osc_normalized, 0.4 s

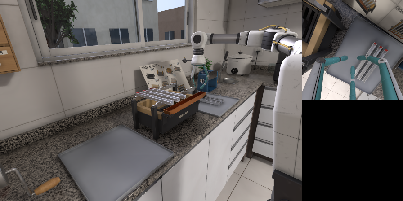R 593 -338 125, -1 2 -100, 14 -99 -2, 36, tips 0 -24 199, 21 13 199, -21 12 199. Base. Camera -21 455 421, 77 -54 -35, -59 -80 -7

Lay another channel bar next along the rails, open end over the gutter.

[0.034, -0.293, -0.317, 0.000, 0.000, 0.000, 0.59, 0.000, 0.000, 0.000, 0.000, 0.000, 0.000, 0.000, 0.000, 0.000, 0.000, 0.000, 0.000]
